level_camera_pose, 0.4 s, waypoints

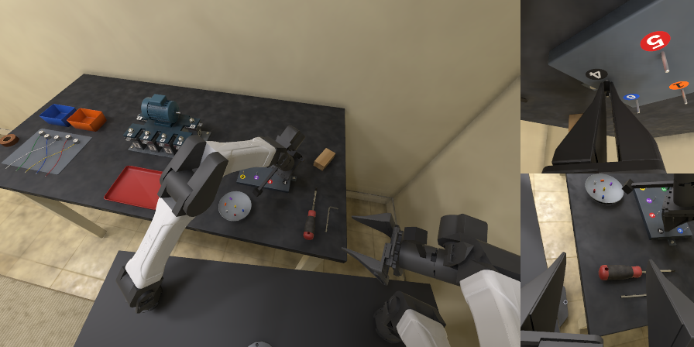R 206 472 169, -71 54 45, 45 -15 88, 75. L 94 667 453, 37 84 39, -73 0 69, 5. Camera 696, 0 82 58, 100 0 0
R551618292429554545545485588075 L523667363537584539427500569005

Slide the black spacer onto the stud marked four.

L524667363537584540427500568020
